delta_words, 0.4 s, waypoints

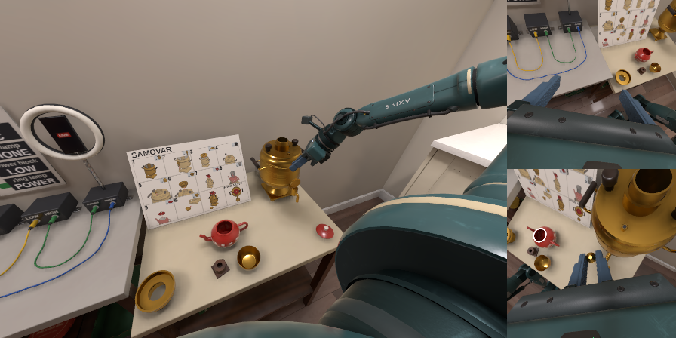R 142 331 478, -51 82 24, 46 2 89, 17. L -491 253 21, 11 70 71, 99 0 -16, 110. Base. Camera 570, 0 58 81, 100 0 0

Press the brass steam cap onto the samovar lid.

R up 38 away 62 cw 2 close 6 L right 0 tipaway 0 B500500500
